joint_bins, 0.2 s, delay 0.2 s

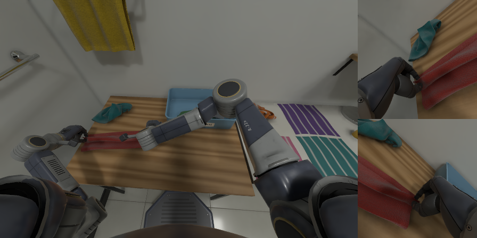R joints -14 86 -115 84 42 -74 112, 446 142 48, 11 3 -99, 99 9 11, 0, tips 17 38 123, 16 56 124, 6 45 63, -10 43 56, -22 41 51. L joints 78 22 -28 94 40 -79 -41, 418 502 46, 13 5 -99, -99 -6 -14, 0, tips 14 -38 123, 16 -55 124, 6 -45 62, -10 -43 56, -22 -42 51. Torso joints 502. Base. Head 0 52. Camera 109 2 616, 61 0 -79, 0 -100 0

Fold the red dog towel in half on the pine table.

124 133 129 141 126 112 137 0 128 128 128 128 128 128 128 128 128 128 128 128 128 128 128 136 125 133 139 136 120 122 0 128 128 128 128 128 128 128 128 128 128 128 128 128 128 128 128 128 128 128 128 128
